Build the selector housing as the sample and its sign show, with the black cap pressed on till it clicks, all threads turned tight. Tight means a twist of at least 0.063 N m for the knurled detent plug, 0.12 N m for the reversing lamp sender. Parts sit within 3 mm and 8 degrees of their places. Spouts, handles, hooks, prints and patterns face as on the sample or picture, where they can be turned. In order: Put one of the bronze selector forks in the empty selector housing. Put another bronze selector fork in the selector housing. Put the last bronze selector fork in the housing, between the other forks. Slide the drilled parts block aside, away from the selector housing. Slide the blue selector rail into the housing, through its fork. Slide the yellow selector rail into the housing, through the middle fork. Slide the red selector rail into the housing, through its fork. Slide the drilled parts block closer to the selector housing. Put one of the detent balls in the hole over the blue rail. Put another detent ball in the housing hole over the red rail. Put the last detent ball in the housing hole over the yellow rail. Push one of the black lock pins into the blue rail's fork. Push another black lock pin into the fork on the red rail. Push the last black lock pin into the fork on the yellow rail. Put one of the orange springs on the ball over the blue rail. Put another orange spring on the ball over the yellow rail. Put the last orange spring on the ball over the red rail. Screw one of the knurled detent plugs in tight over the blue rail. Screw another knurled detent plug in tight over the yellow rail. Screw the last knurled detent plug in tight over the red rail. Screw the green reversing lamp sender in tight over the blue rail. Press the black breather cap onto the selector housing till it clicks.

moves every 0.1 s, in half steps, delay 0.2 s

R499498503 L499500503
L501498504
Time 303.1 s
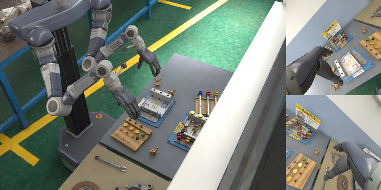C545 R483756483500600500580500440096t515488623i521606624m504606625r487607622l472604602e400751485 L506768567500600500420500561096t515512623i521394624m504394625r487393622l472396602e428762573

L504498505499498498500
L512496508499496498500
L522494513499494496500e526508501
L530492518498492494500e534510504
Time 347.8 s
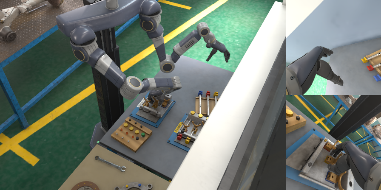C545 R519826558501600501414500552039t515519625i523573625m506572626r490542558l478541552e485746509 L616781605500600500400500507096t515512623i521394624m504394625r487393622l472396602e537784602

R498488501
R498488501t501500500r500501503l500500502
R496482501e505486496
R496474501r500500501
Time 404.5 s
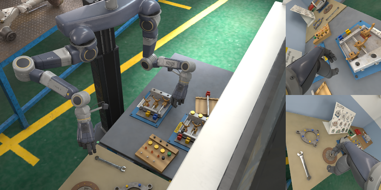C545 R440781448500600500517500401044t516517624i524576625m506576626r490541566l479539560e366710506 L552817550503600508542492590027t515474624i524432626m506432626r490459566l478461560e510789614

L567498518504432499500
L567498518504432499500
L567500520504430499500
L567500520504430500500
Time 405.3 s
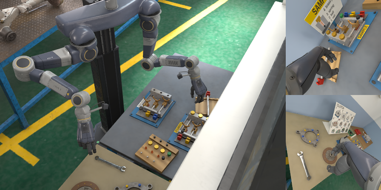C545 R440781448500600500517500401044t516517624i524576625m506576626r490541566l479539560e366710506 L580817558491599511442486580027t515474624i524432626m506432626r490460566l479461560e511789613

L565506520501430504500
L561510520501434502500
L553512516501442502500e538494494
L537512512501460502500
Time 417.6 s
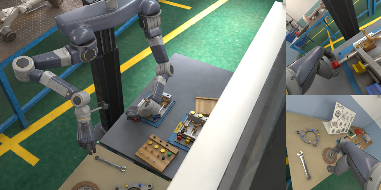C545 R440781448500600500517500401044t516517624i524576625m506576626r490541566l479539560e366710506 L487829529493599510585511449037t514479625i524428626m506428626r490460566l479461559e533778579

hold
hold
L501498502t501495500i500507500m500505500
Lt501494500m500506500
Li500508499m500506500
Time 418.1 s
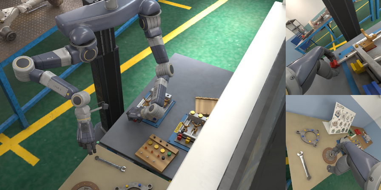C545 R440781448500600500517500401044t516517624i524576625m506576626r490541566l479539560e366710506 L488829529485598515585520451037t514479625i524428626m506428626r490460566l479461559e533778578

Lt500495500i500508499m500506500
Lt500496500i500507500m500506500
Lt500495500i500501500m500506500
Lt500501500i500499500m500506500
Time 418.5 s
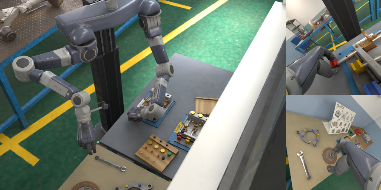C545 R440781448500600500517500401044t516517624i524576625m506576626r490541566l479539560e366710506 L488829529486598515585520451022t515473625i524437626m506435626r490460566l479461559e533777578

Lt500497499i500504499m500502499
Lt500490497i499507498m500504497r500500499l500499499
Lt501483495i499509497m499505496r500500497l500500497
L500500504499502498500t502480494i498510497m499508497l501500497
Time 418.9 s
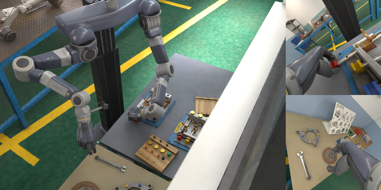C545 R440781448500600500517500401044t516517624i524576625m506576626r490541566l479539560e366710506 L488829529486598515585520451019t515473625i524439626m507440626r490460566l479461559e533777578

L500498504496502495500r500500497l501499497
L500494504490502491500r500500497l501499497e509504512
L499492509484502485500r500500497
L498490511480502482500r500500497l500500498
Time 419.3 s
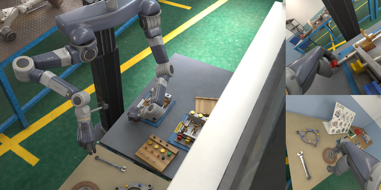C545 R440781447500600500517500401044t516517624i524576625m506576626r490541566l479539560e366710506 L488829529488598514585518450016t515470624i524440626m506440625r491460563l479461556e533778578

L503492518484500487500
L509494524491500493500r499499497l500500498
L511496524
L509498518
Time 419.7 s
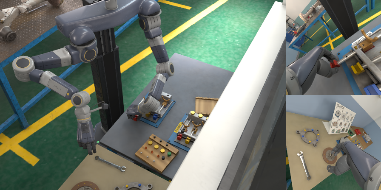C545 R440781448500600500517500401044t516517624i524576625m506576626r490541566l479539560e366710506 L488828531499600502585502448016t515470624i524440626m506440626r491460559l479460553e534780584

L507498512r500499499l500499499
hold
hold
Li498511496r500499499l500499499
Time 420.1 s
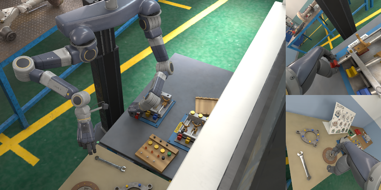C545 R440781448500600500517500401044t516517624i524576625m506576626r490541566l479539560e366710506 L490828534500600500585500448016t515470624i524440626m506440626r490459557l479460552e534782589

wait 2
L502498506r499499499
L502498510501500504500
L502498512
L505498513
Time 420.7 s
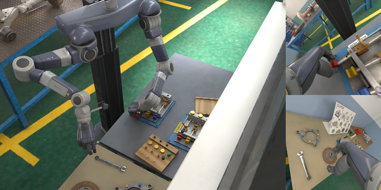C545 R440781448500600500517500401044t516517624i524576625m506576626r490541566l479539560e366710506 L490828534500600500585500448016t515471624i524440626m506440626r490458556l478458551e534782589

L507498512
L507498512
L507498512
L507498512
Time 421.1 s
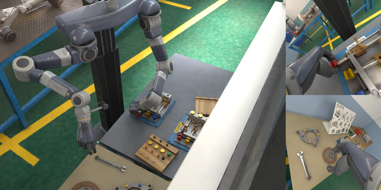C545 R440781448500600500517500401044t516517624i524576625m506576626r490541566l479539560e366710506 L491827537498600501585502448016t515471624i524440626m506440626r489457556l478458551e533783591

L507498512
L507498512
L507498512
L505498513
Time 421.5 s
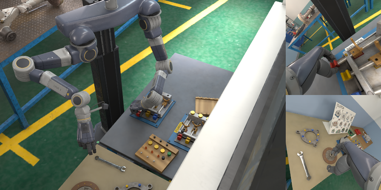C545 R440781448500600500517500401044t516517624i524576625m506576626r490541566l479539560e366710506 L493828539498600501585502448016t515471624i524440626m506440626r489457556l478458551e533784594

L505498513
L506498511
L507498512
L507498512
